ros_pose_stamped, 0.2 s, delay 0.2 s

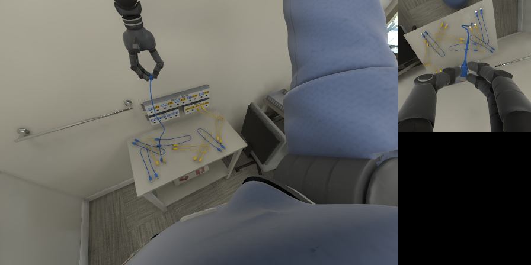R 742 -106 607, 9 -3 -100, 39 92 0, 10, tips 0 -18 176, 15 15 178, -15 14 177. Base. Head -27 51. Camera 126 -40 910, 56 -28 -78, -45 -89 0
pose: {position: {x: 0.7417, y: -0.1057, z: 0.6070}, orientation: {x: 0.199, y: 0.979, z: -0.007, w: 0.045}}
gripper: {position: 0.0097}
thumb: {thumb_x: 0.0000, thumb_y: -0.0178, thumb_z: 0.1761}
index: {index_x: 0.0152, index_y: 0.0147, index_z: 0.1777}
middle: {middle_x: -0.0152, middle_y: 0.0141, middle_z: 0.1774}
base: {forward: 0.0000, left: 0.0000, turn_left: 0.000}
head: {pan: -0.470, tilt: 0.889}

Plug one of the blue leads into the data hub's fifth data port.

gripper: {position: 0.0000}
thumb: {thumb_x: 0.0000, thumb_y: -0.0064, thumb_z: 0.1718}
index: {index_x: 0.0152, index_y: 0.0047, index_z: 0.1736}
middle: {middle_x: -0.0152, middle_y: 0.0063, middle_z: 0.1745}
